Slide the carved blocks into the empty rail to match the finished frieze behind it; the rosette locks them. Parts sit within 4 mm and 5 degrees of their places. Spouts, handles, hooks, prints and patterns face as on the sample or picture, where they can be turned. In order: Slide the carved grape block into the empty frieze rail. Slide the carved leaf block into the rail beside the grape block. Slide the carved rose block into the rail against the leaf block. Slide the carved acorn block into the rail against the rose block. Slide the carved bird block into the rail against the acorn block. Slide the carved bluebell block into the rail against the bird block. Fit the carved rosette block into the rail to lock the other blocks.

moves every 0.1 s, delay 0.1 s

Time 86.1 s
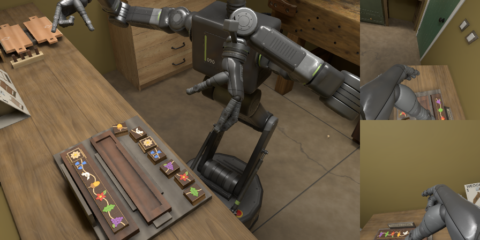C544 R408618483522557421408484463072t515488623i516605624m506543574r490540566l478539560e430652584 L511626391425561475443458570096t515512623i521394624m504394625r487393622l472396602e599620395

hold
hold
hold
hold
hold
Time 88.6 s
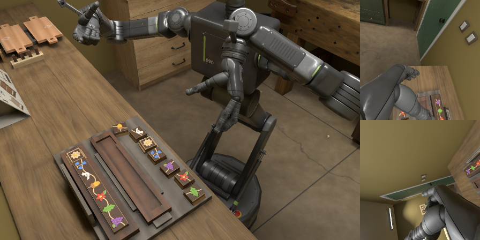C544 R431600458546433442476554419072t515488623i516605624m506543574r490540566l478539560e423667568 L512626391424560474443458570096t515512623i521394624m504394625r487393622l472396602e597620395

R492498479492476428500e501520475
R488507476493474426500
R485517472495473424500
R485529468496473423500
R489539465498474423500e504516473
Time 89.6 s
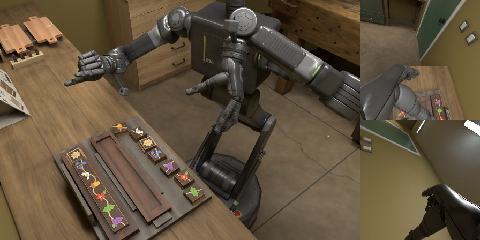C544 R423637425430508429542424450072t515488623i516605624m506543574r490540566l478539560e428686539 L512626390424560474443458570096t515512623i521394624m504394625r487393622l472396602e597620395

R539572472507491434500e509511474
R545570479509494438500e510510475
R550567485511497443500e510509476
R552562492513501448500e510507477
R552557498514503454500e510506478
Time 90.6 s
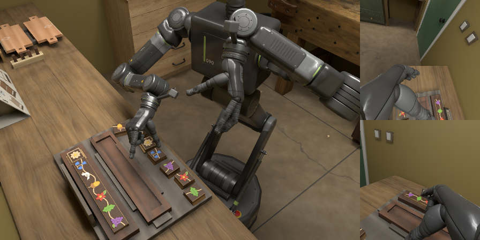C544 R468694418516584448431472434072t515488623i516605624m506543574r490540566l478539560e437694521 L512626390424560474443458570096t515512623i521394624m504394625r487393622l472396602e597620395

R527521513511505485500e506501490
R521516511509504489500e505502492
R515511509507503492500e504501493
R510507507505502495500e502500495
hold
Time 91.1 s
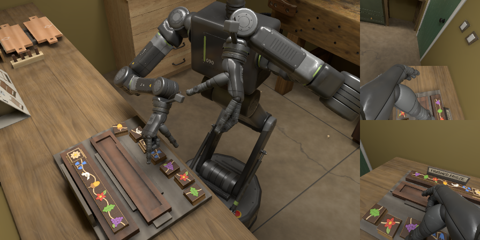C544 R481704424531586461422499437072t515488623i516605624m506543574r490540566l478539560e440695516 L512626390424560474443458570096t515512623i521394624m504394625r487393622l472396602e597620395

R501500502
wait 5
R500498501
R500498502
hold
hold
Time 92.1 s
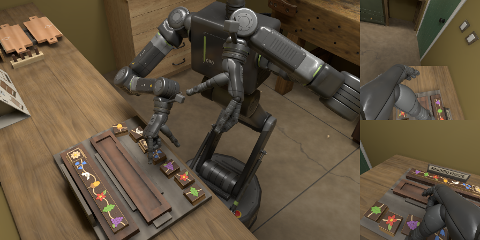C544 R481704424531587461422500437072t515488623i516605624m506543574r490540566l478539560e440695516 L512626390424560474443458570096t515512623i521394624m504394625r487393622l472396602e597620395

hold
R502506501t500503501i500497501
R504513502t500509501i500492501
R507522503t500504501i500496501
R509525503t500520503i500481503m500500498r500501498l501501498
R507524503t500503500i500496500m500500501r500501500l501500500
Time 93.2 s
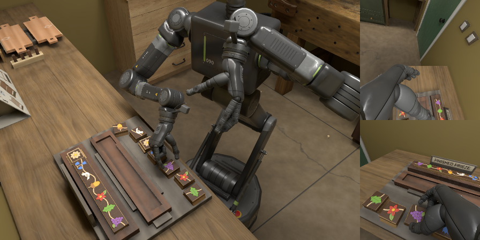C544 R485717425531587461422500437038t515510626i516583627m506543573r490540565l479539559e444701520 L512626390424560474443458570096t515512623i521394624m504394625r487393622l472396602e597620395

Rt500493498
R500503501t500501499i500497499
R499509501t500509499i500491499
R499513501t500501500i500499500e500501504
R499513501t500513500i500490500m500500498r500500499l501500499
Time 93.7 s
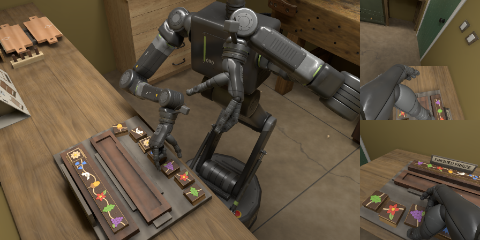C544 R484718425531587461422500437050t515502624i515590625m506543574r490540566l478539560e444701521 L512626390424560474443458570096t515512623i521394624m504394625r487393622l472396602e597620395

R500510500500500500500t500502500i500497500m501500500r500500501l501500500
R500506501t500510500i501491500m500500499r500500499l500500499
R500503501t501525497i502477497m500500497r500500497l500500498
Rt500499500i500501500m500500501r500500501l500500501
Rt500494500i500506500r500500501l500500501
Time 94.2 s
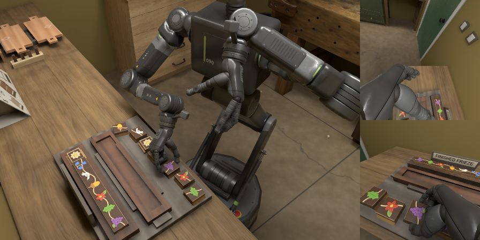C544 R484723425532587461422500437032t515515625i516580626m506543572r490540564l478539558e444702522 L512626390424560474443458570096t515512623i521394624m504394625r487393622l472396602e597620395

Rt499492500i499507500m500500502
hold
Rt500503500i500498500
Rt500511500i500491500
Rt500511500i500489500
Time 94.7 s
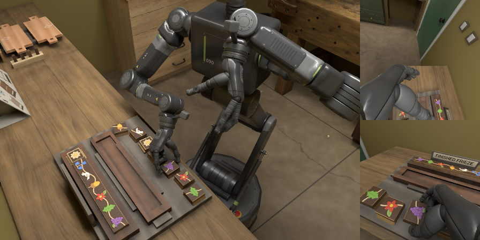C544 R484723425531587461422500437042t515508625i515586626m506543574r490540566l478539560e444702522 L512626390424560474443458570096t515512623i521394624m504394625r487393622l472396602e597620395

Rt500510500i500489500
Rt501502499i501497499
Rt501509499i501491499m500500497r500500497l501500498
Rt501516497i502485497
Rm500500497r500500497l501501497
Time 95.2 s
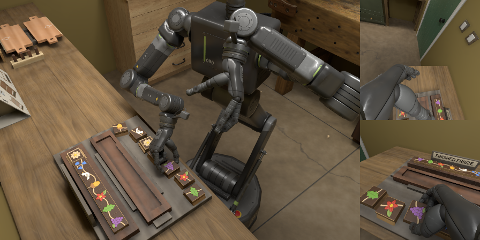C544 R484723425531587461422500437033t515514624i515580625m506543573r490540564l479539559e444702522 L512626390424560474443458570096t515512623i521394624m504394625r487393622l472396602e597620395

R500497501t501519497i502482497m500500497r500500497
R500489501m500500497r500500497l501500498
R499479501500499500500m500500497r500500497l500500498
R492471504500495500500m500500497r500500497l500500498
R483468507500489500500
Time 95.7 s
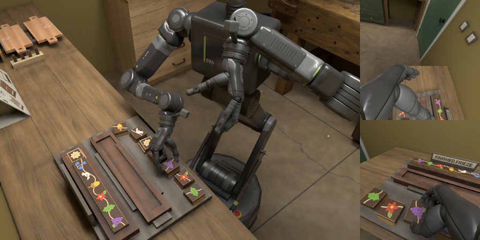C544 R484720425531587461422500437032t515515624i515579625m506544568r490540561l479540555e444701521 L512626390424560474443458570096t515512623i521394624m504394625r487393622l472396602e597620395

R467476514501479500500m500500497r500501497l500501498
R456484519501470500500e457458546
R448492522500466499500e460453552
R448494522499466499500m500501498r500501499l500501498
R449497521499467499500
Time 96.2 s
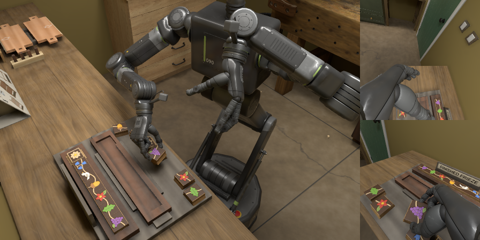C544 R470710432543587477450501413032t515515624i515579625m506544565r490541557l478541553e428686535 L512626390424560474443458570096t515512623i521394624m504394625r487393622l472396602e597620395

R451497519499468499500
R450499519500467499500m500501499r499501499
R449499520500465500500
R449500522499463500500
R451500522499463499500
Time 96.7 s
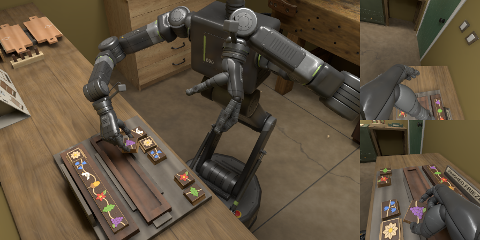C544 R445710442550587503503502400032t515515624i515579625m506545563r490542556l478542551e422674542 L512626390424560474443458570096t515512623i521394624m504394625r487393622l472396602e597620395

R455502520499466499500
R461503517500470500500
R471504514500477500500
R480505511500483501500
R489505507500490501500
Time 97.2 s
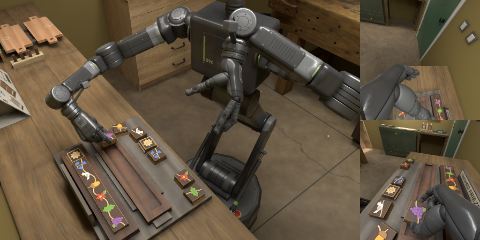C544 R424711452544586526552499414032t515515624i515579625m506545563r490542556l478542551e423671527 L512626390424560474442458570096t515512623i521394624m504394625r487393622l472396602e597620395

hold
hold
hold
hold
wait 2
R501499500
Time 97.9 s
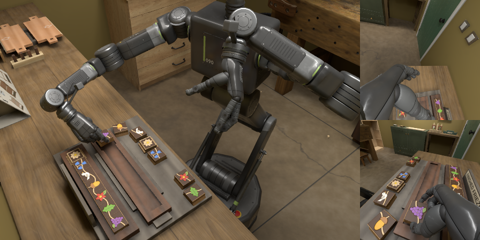C544 R421713453540587530559500419032t515515624i515579625m506545563r490542556l478542551e423671523 L512626390424560474443458570096t515512623i521394624m504394625r487393622l472396602e597620395

hold
R501499500t502518497r500501500
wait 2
R501503501
R500508501500501500500
R500512501
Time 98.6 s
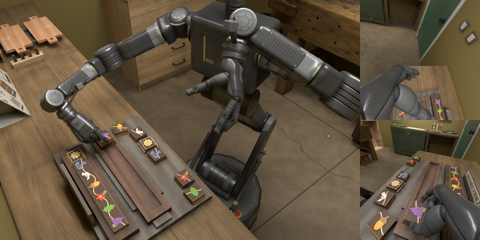C544 R421714453540587530559500419032t515515624i515579625m506545563r490543556l478542551e423671523 L512626390424560474443458570096t515512623i521394624m504394625r487393622l472396602e597620395

R501512500
R501510500
R501508500
R501505500
R502503500
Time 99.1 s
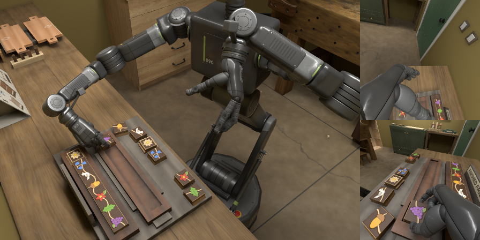C544 R421719453541586529558500419032t515515624i515579625m506545563r490543556l478542551e424673522 L512626390424560474443458570096t515512623i521394624m504394625r487393622l472396602e597620395

R502501499
R504500496
R508499491
R512499485
R517499478
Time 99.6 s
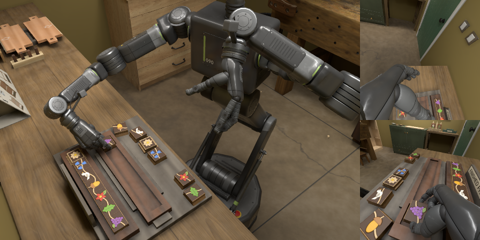C544 R423720451541586529558500419032t516515624i515579625m506545563r490543556l478542551e425673520 L512626391424560474443458570096t515512623i521394624m504394625r487393622l472396602e597620395

R521499472
R524499469
R525499468e510498475
R525500469e510497474
R524500469
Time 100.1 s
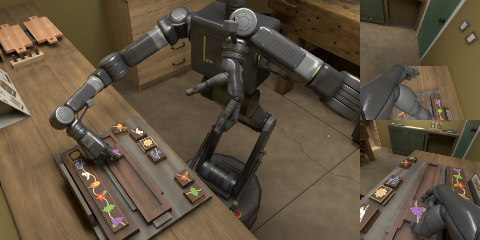C544 R434720435541586530559500419032t516515624i515579625m506545563r490543556l478542551e430673508 L512626390424560474443458570096t515512623i521394624m504394625r487393622l472396602e597620395

R524499469
R523499471
R517499479
R510499488
hold
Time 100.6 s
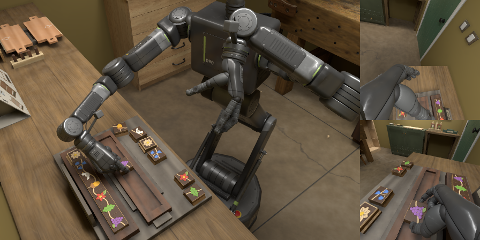C544 R443720423541586530559500419032t516515624i515579625m506545563r490543556l478542551e436672498 L512626390424560474443458570096t515512623i521394624m504394625r487393622l472396602e597620395

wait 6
R500500502
hold
hold
R500499502t500509499i500491499
R500497502t500499500i500499500
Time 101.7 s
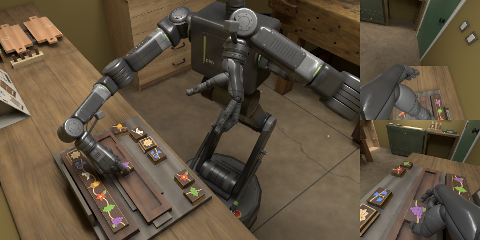C544 R443720423541586529558500419032t516515624i515579625m506545563r490543556l478542551e436672497 L512626390424560474443458570096t515512623i521394624m504394625r487393622l472396602e597620395

R500489502i500501500
R502482501500501500500t500498500i500501500
R511478497499508501500t500499500i500502500
R522481493499516502500t500495500i500505500m500499503r500499502l500499501
R535487489499525503500t500490500i500510500m500499506r500500504l501497503e485511534
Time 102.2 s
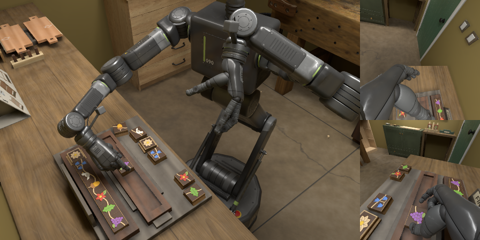C544 R445714422542587527553500415036t515512624i515582625m506545563r490543556l478542551e434672500 L512626390424560474443458570096t515512623i521394624m504394625r487393622l472396602e597620395

R544492485499531503500t500487500i500513500r500499504l500499504e487509533
R550497484498535504500m500500506r500498506l501499503e491508525
R552498483498535504500t500494500m500500505r500498505l500501504e498509514
R552498483499535503500i500501500m500499505r500499504l501499504e504509501
R551499483499535503500l501499504e511511488
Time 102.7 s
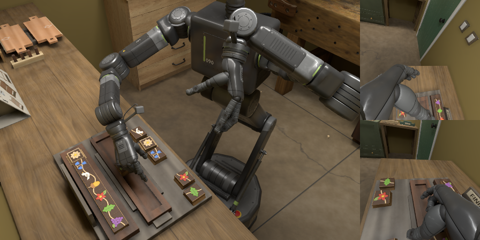C544 R467712413543590503504501400056t515499624i515595625m506544572r490540564l478540556e429676513 L512626390424560474443458570096t515512623i521394624m504394625r487393622l472396602e597620395

R551501483500535503500r500500502
R552502482500536504500m500500501l500500501
R552502480501537504500
R550503480501537504500
R544502483501533503500
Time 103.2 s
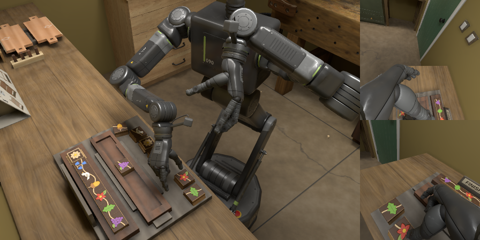C544 R491713404533593481449500414056t515498624i515595625m506543574r490540566l478539559e440684500 L512626390424560474443458570096t515512623i521394624m504394625r487393622l472396602e597620395

R538504487501528502500e549506461
R527505491501520502500e537500471
R517507494501513502500e525496481
R508506497501507501500e514496489
hold
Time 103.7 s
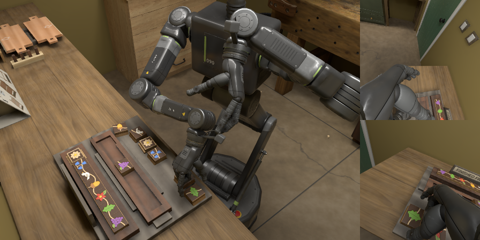C544 R506716397520594473421499439056t515498624i515595625m506543574r490540566l478539559e462686483 L512626390424560474443458570096t515512623i521394624m504394625r487393622l472396602e597619395

hold
R501499502500500500500
hold
hold
R500505501t500504500i500495500e498497499
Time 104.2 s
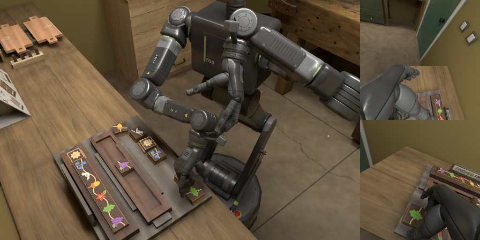C544 R506717397520594473420500440056t515498624i515595625m506543574r490540566l478539559e462686482 L512626390424560474443458570096t515512623i521394624m504394625r487393622l472396602e597619395

R500511501t500505500i500494500e495493498
R500513501500500499500t500505500e495493498
R500511502t500505500i500494500e496494498
R500507502t500505500e497495498
R500504502t500501500i500499500e498494497
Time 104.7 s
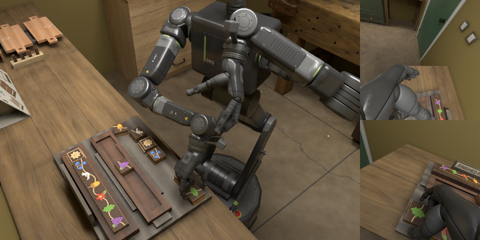C544 R506722397521594473420500440046t515505624i515587625m506543574r490540566l478539559e460684482 L512626390424560474443458570096t515512623i521394624m504394625r487393622l472396602e597620395

R500501501t500506500i500494500m500500499r500500499
Rt500501500i500499500m500501500r500499500
Rt500505500i500495500m500500499r500500499
Rt499500500i500502500m500500501r500500501
hold
Rt500503500i500495500
Rt500510500i500488500
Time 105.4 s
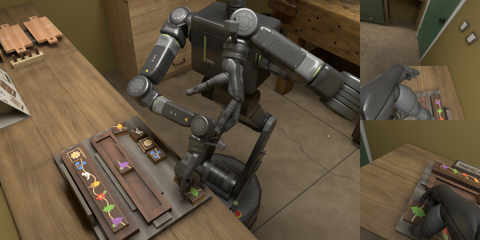C544 R506723397521594473420500440040t515509624i515584625m506544575r490540566l478539559e460682481 L512626390424560474443458570096t515512623i521394624m504394625r487393622l472396602e597620395

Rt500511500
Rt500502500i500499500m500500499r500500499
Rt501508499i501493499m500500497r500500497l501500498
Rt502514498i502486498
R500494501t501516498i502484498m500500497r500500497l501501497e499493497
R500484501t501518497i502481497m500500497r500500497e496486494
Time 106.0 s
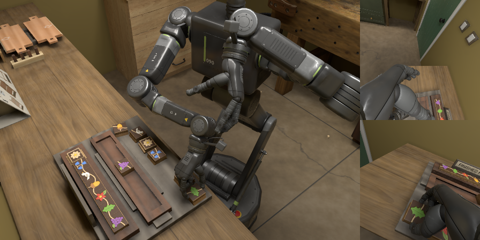C544 R506723397521594473420500440032t515514624i515579625m506544572r490540564l479539558e459682481 L512626390424560474443458570096t515512623i521394624m504394625r487393622l472396602e597620395

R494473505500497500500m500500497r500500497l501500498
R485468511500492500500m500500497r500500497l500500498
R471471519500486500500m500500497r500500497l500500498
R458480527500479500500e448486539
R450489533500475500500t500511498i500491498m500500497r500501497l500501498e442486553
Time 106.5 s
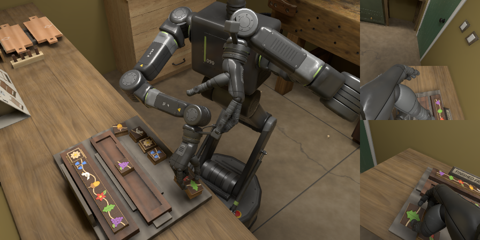C544 R502712400523594475426500432014t516526623i517565624m506544568r490540560l479540554e451676484 L512626390424560474443458570096t515512623i521394624m504394625r487393622l472396602e597620395

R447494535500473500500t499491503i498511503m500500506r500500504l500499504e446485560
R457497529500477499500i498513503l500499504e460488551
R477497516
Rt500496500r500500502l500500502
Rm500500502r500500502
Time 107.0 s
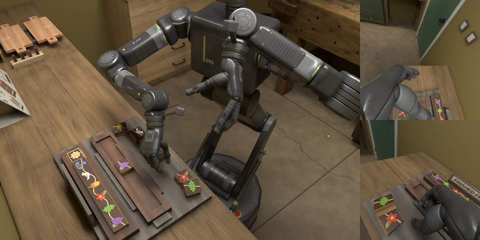C544 R481709414531594485455500411020t515522625i515571625m506543572r490540563l478539557e429670507 L511626391424560474443458570096t515512623i521394624m504394625r487393622l472396602e597620395

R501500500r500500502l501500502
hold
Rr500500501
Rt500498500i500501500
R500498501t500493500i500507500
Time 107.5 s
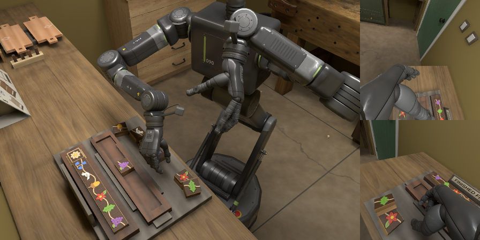C544 R481709414531594485455501411021t515522624i515573625m506543574r490540566l479539559e429670507 L512626390424560474443458570096t515512623i521394624m504394625r487393622l472396602e597620395

R500497501t500487500i500512500
R500491501t500484500i500516500
R500483502t500483500i500516500
R504478499500504501500
R510479496500510502500
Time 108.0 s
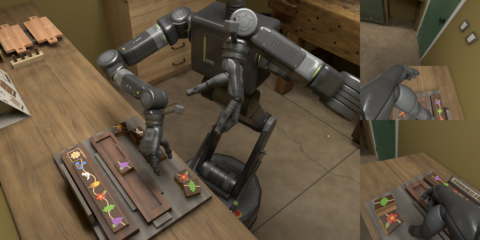C544 R481706414531594485455501411047t515505624i515590626m506543574r490540566l479539559e429669507 L512626390424560474443458570096t515512623i521394624m504394625r487393622l472396602e597620395

R516486493501515503500
R517492491502517503500
R517497490503518503500
R518499490502518503500e525496467
R517500491502518503500
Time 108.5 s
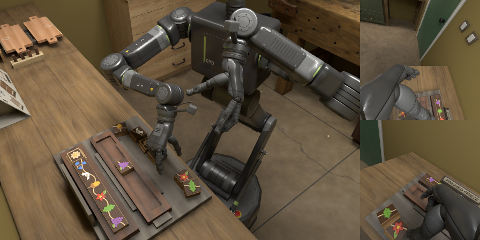C544 R487701410524595481436501423056t515498624i515595626m506543574r490540566l479539559e436667494 L512626390424560474443458570096t515512623i521394624m504394625r487393622l472396602e597620395

R517501491502518503500
R517502491503518503500
R518502491503518502500
R518502491503518502500e534494473
R517503491503518502500e534488474
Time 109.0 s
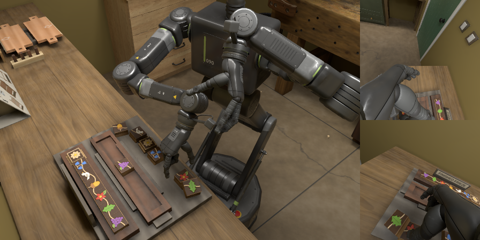C544 R495702405513597480416500446056t515498624i515595626m506543574r490540566l479539559e451666480 L512626390424560474443458570096t515512623i521394624m504394625r487393622l472396602e597620395

R517504491503518502500e535484475
R517506491503518502500e537486477
R514507492503515501500e532488482
R511509494502512501500e526492487
R506507497501507500500e516496493
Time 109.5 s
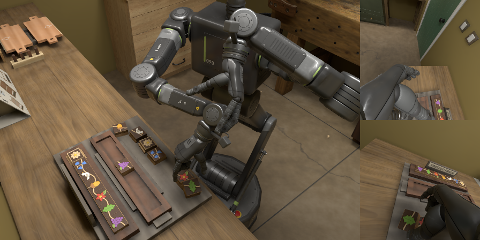C544 R503705400505598482404500473056t515498624i515595626m506543574r490540566l479539559e467660469 L512626390424560474443458570096t515512623i521394624m504394625r487393622l472396602e597620395

hold
hold
hold
hold
R501502501501496503500
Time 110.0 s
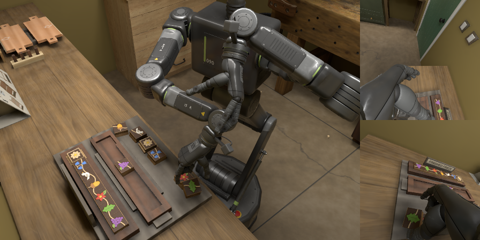C544 R505707399504598483402500479056t515498624i515595626m506543574r490540566l479539559e471659467 L512626390424560474443458570096t515512623i521394624m504394625r487393622l472396602e597620395

R503506501501493505500
R504510501501490507500
R505512501501489508500
R504513501501491507500
R503511501501494505500
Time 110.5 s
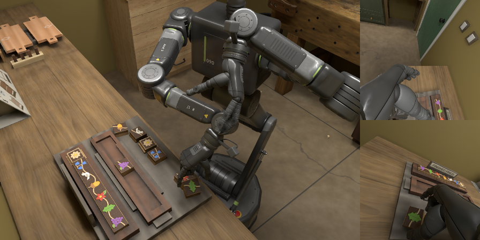C544 R506711399496599485406491466056t515498624i515595626m506543574r490540566l479539559e472660467 L512626390424560474443458570096t515512623i521394624m504394625r487393622l472396602e597620395

R501506501e504507500
R500502501500499501500
hold
hold
hold
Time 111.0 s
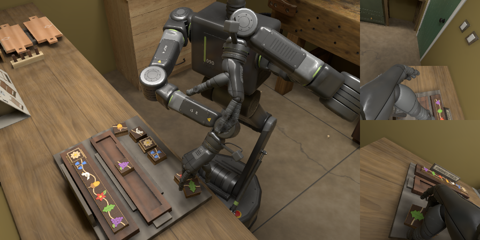C544 R506714399493599486408488462056t515498624i515595626m506543574r490540566l479539559e473662467 L512626390424560474443458570096t515512623i521394624m504394625r487393622l472396602e597620395

R499504504501500501500t500506500i500495500
R497510505i500491500e501510502
R496512506501500501500t500506500i500496500e500515504
R496510505t500506500i500496500e500515504
R498506505t500504500e501509502
R499503503500500500500t500508500i500492500m500500498r500501499l500500499e501505501
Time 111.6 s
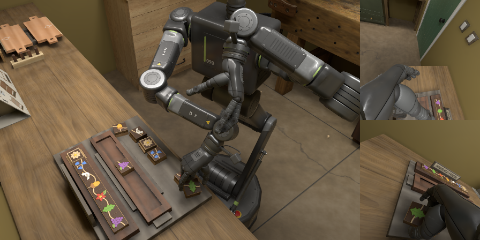C544 R505718400492599487408488462046t515505624i515588626m506543574r490540566l479539559e473666468 L512626390424560474443458570096t515512623i521394624m504394625r487393622l472396602e597620395

R500501502t500501500i500501500m499500500r500501500l500500501
Rt500507500i500494500m500500499r500500499l500500499
Rt500498500i500502500m500500501r500500501l500500501
hold
hold
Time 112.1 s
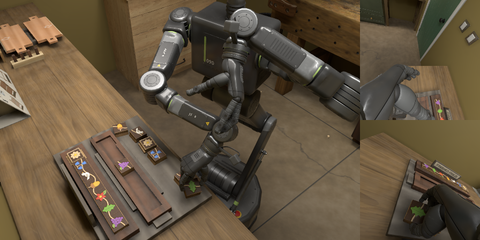C544 R505720401492599487408488462039t515510624i515584626m506543574r490540566l479539560e473668468 L512626390424560474443458570096t515512623i521394624m504394625r487393622l472396602e597620395

Rt500506500i500494500
Rt500512500i500489500
Ri500489500
Rt500502500i500499500l500500499
Rt501507499i501492499m500500498r500500498l500500498
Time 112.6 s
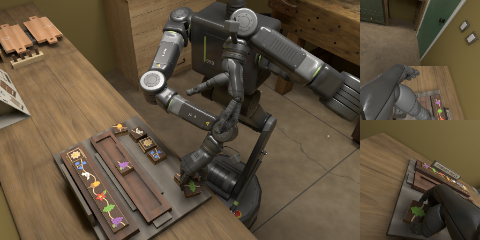C544 R505720401492599487408488462033t515514625i515580626m506543574r490540566l479539560e473668468 L512626390424560474443458570096t515512623i521394624m504394625r487393622l472396602e597620395

Rt501514498i502485498m500500497r500500497l501500497
R500493502t501516498i502484498m500500497
R500484502t501519497i502482497m500500497r500500497l501501497
R494474504499497500500m500500497r500500497
R485469510499491499500i501482497m500500497l500500498
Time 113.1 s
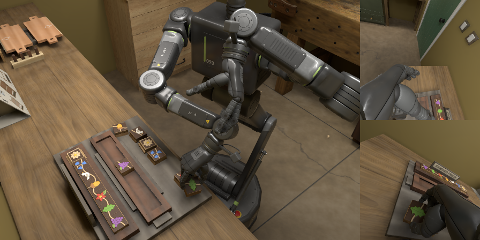C544 R505716401492599487408488462032t515515624i516579626m506544570r491540562l479540556e472667468 L512626390424560474443458570096t515512623i521394624m504394625r487393622l472396602e597620395

R471472518497484497500m500500497r500500497l500500498e447485521
R459482527496476495500e427488539
R449491533495470494500m500500497r499500497l500501498e417491558
R446496536496467493500e419494574
R447498535497467492500m500500497r500501498l500501498e430493583
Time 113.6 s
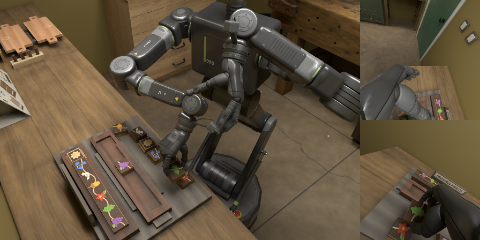C544 R486707412506598480430490429032t515515624i515579626m506544565r490540558l479540553e438660489 L512626390424560474443458570096t515512623i521394624m504394625r487393622l472396602e597620395

R447500535497467492500e442491589
R447501534498467492500e456487588
R446502534499467491500m500501499r499501499l500501499e468480582
R450501530499470491500e480474564
R457500525499475493500e489477545
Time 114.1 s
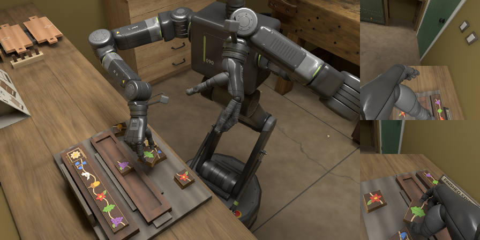C544 R464708427527595487471495404032t515515624i515579626m506544563r490541557l478541551e419655522 L512626390424560474443458570096t515512623i521394624m504394625r487393622l472396602e597620395

R463500520500479494500r500502499
R466501518501480495500
R464502519501479495500e500516518
R463502522501477494500e502526511
R460503525502474494500e503525500
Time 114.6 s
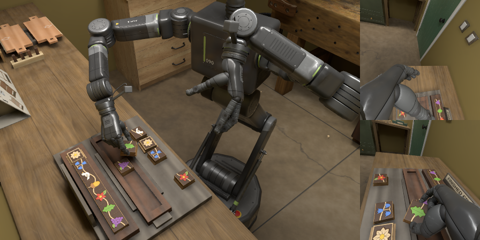C544 R446709437538592499506497400032t515515624i515579626m506545563r490543556l478542551e417652538 L512626390424560474443458570096t515512623i521394624m504394625r487393622l472396602e597620395

R456503528503470493500
R456503527504470493500
R460504524504472494500
R470504519503478496500
R479506515503484498500
